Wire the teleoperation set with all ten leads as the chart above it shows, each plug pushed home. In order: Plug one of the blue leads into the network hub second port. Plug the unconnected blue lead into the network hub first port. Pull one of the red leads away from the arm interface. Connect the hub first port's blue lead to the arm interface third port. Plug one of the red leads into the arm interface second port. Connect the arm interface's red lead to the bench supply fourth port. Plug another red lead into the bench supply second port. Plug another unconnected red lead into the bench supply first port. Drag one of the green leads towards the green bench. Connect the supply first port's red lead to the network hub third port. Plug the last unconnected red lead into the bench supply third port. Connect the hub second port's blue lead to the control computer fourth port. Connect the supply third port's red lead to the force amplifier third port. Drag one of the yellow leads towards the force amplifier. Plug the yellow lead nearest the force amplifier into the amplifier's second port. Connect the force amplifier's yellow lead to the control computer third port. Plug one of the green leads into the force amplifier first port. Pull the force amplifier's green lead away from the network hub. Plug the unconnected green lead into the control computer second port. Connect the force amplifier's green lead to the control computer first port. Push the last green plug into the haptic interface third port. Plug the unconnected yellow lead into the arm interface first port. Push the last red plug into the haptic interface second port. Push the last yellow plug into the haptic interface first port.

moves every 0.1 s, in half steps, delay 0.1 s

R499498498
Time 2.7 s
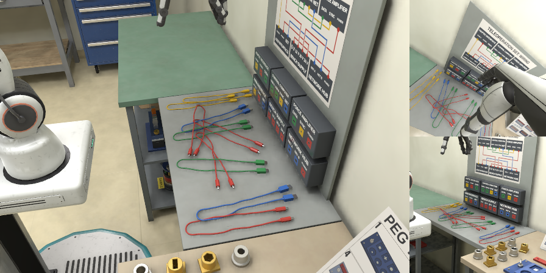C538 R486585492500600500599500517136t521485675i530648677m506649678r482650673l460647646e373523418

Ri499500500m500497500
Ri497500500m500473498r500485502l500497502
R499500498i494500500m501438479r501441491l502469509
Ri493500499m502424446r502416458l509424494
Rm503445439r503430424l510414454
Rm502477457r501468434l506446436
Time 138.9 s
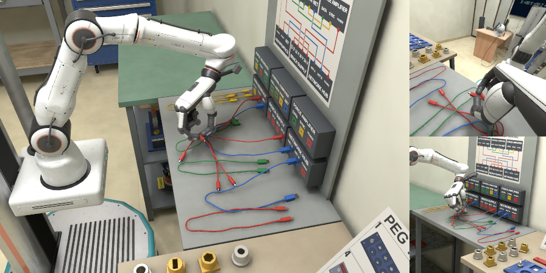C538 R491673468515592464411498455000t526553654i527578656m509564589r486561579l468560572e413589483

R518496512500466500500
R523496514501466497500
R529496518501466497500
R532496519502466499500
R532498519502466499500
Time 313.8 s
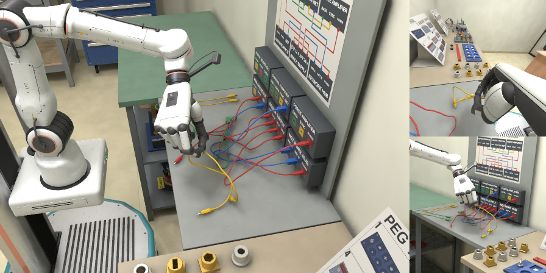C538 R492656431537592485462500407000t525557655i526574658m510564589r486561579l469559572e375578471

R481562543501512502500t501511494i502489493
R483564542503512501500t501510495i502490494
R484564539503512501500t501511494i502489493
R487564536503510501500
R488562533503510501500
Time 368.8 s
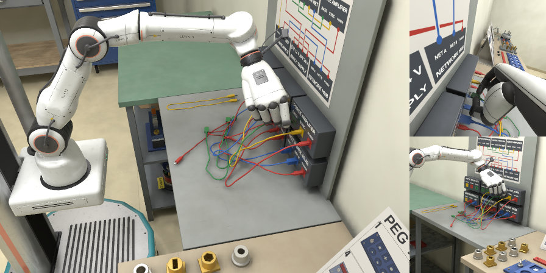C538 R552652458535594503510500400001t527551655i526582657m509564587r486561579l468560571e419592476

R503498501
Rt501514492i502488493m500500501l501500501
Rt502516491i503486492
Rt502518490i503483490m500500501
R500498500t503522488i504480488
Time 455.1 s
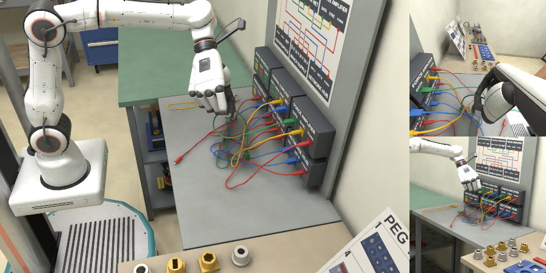C538 R515645461538592492478501402000t525558654i527573657m509564589r486561579l469559572e392580476

hold
hold
hold
R497470499500498500500
R497440499500496500500
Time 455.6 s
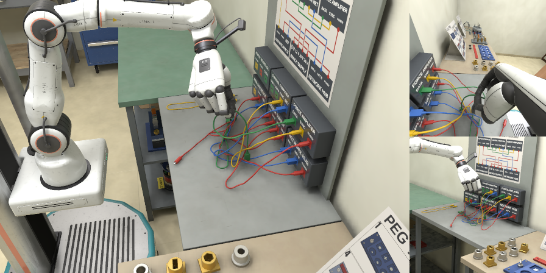C538 R515645461539592492478501402000t525558654i527573657m509564589r486561579l469559572e392580476

R497428497500494500500
R498430496500494500500
R498430496500494500500
R497430497500494500500
R491432499499492498500
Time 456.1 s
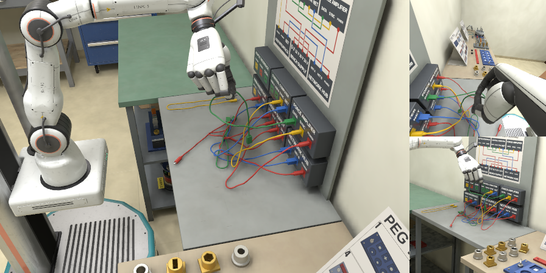C538 R515627460539592494483500401000t525558655i527573657m509564589r486561579l469559572e390580475

R487436499499490498500
R483454501500480500500
R478478501500470500500
R472490501499468498500
R470494502499468498500
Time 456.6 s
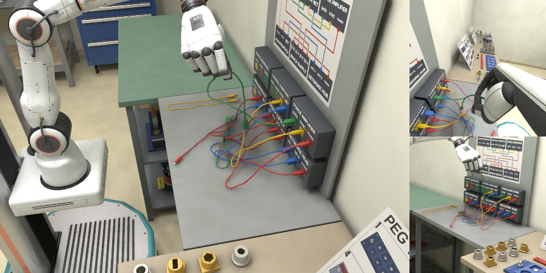C538 R511614461539592500500500400000t525558655i527573657m509564589r486561579l469559572e383578474

R467500503500466500500
R465506504500466500500
R465508504502468499500
R467510505502466499500
R470510506500466500500
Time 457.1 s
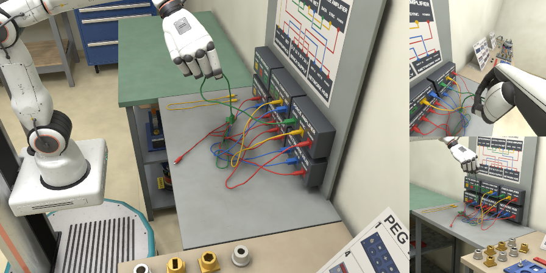C538 R504614463538592511528500404000t525558655i527573657m509564589r486561579l469559572e364578470

R471512508500468500500
R473514509500468500500
R475516513500466500500
R478518514502466499500
R480520515502466499500
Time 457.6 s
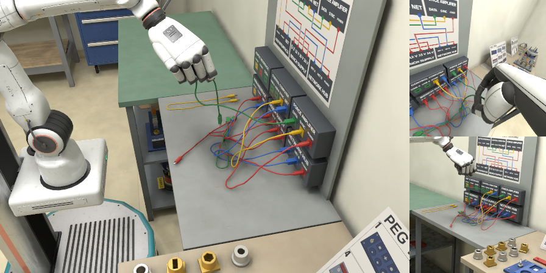C538 R495619466531592523560500420000t525558655i527573657m509564589r486561579l469559572e350580470

R482520519500466500500
R485522520500468500500
R487524521502468499500
R488524523503466501500
R490524522501466502500
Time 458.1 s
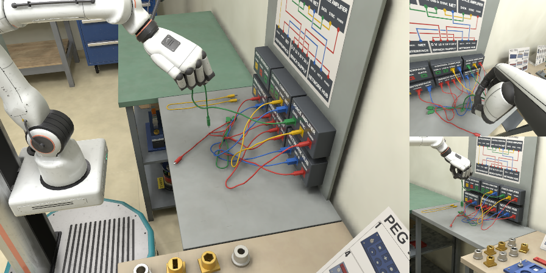C538 R490625472523592532582499443000t525558655i527573657m509564589r486561579l469559572e344582473

R492524521500468500500
R492522521502468499500
R492524521503468501500
R493530525503470501500
R494536531502476499500
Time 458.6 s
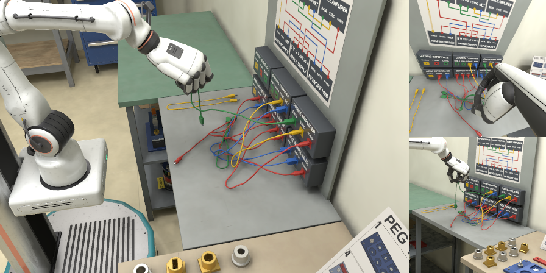C538 R487631478511592537596499472000t525558655i527573657m509564589r486561579l469559572e345581475

R493540535502478499500
R495542535503480501500
R496542532503480501500
R496538530502480499500
R497522519502488499500
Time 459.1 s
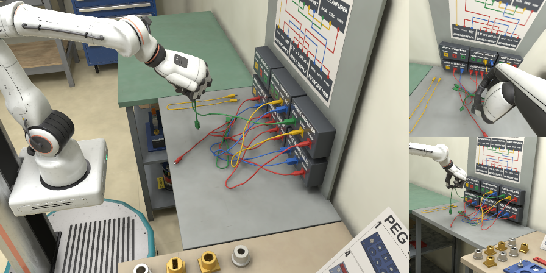C538 R485642488503592539600500494000t525558655i527573657m509564589r486561579l469559572e348581475

hold
R500500500500500500500
hold
hold
hold
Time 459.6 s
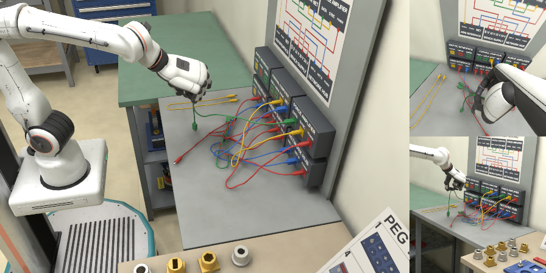C538 R485645490501592539600499499000t525558655i527573657m509564589r486561579l469559572e349580474

hold
hold
hold
hold
hold
